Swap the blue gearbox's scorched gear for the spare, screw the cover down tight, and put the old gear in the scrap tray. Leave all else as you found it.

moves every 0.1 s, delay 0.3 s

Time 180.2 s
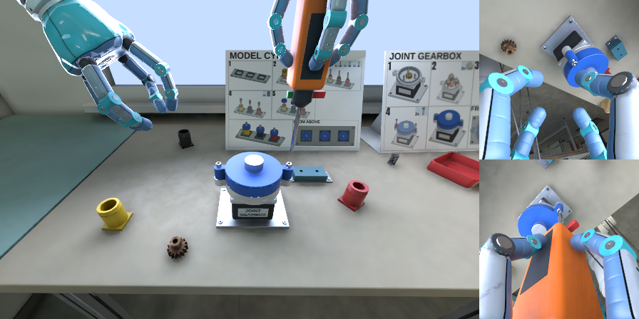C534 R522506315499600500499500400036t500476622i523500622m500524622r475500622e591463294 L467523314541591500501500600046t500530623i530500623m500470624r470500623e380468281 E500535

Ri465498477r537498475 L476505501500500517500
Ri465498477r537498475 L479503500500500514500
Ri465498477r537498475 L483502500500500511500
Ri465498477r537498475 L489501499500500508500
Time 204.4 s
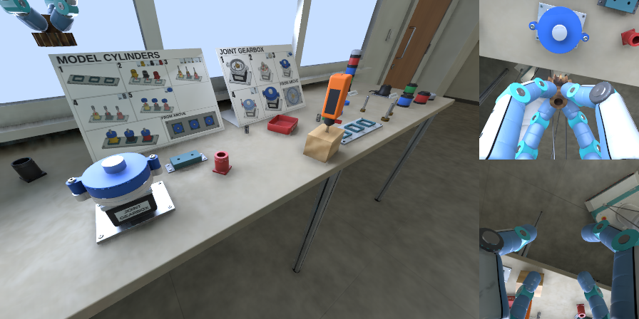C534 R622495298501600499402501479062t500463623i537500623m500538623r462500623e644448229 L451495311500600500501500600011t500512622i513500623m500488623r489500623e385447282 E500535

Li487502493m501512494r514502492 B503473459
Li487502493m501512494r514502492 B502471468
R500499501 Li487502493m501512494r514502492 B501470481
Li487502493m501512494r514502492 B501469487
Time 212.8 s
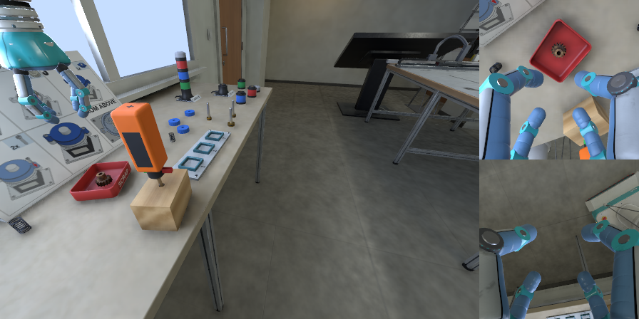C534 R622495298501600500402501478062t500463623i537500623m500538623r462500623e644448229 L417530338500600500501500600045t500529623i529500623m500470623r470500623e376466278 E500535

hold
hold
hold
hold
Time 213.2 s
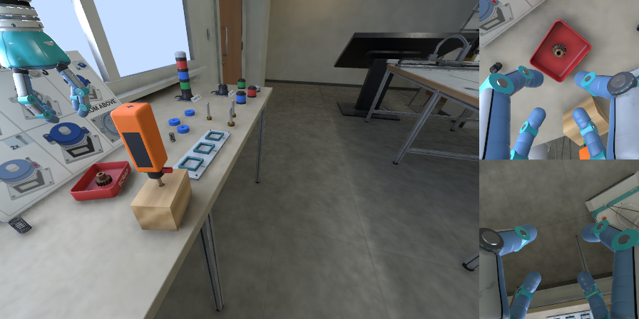C534 R622495298501600500402501478062t500463623i537500623m500538623r462500623e644448229 L417530338500600500501500600045t500529623i529500623m500470623r470500623e376466278 E500535

hold
hold
hold
hold
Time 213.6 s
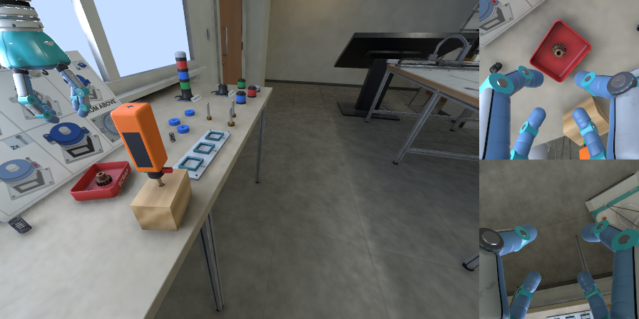C534 R622495298501600500402501478062t500463623i537500623m500538623r462500623e644448229 L417530338500600500501500600045t500529623i529500623m500470623r470500623e376466278 E500535

hold
hold
hold
hold
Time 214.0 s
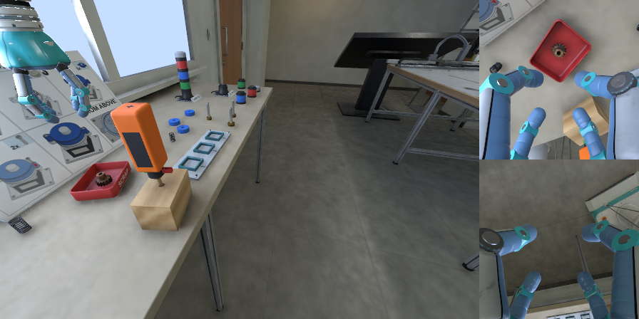C534 R622495298501600500402501478062t500463623i537500623m500538623r462500623e644448229 L417530338500600500501500600045t500529623i529500623m500470623r470500623e376466278 E500535

hold
hold
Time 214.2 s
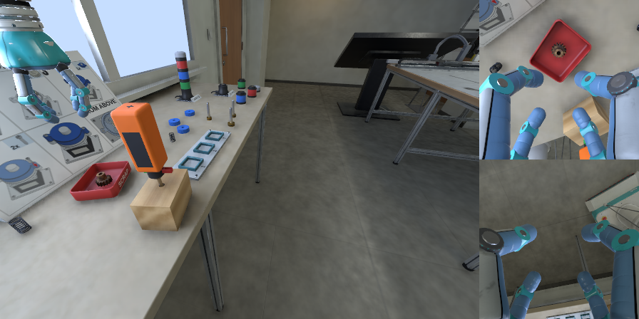C534 R622495298501600500402501478062t500463623i537500623m500538623r462500623e644448229 L417530338500600500501500600045t500529623i529500623m500470623r470500623e376466278 E500535

hold
hold
hold
hold
hold
hold
hold
hold
hold
hold
hold
hold
hold
hold
hold
hold
hold
hold
hold
hold
hold
hold
hold
hold
hold
hold
hold
hold
hold
hold
hold
hold
hold
hold
hold
hold
hold
hold
hold
hold
hold
hold
hold
hold
hold
hold
hold
hold
hold
hold
hold
hold
hold
hold
hold
hold
hold
hold
hold
hold
L500498500
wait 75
done
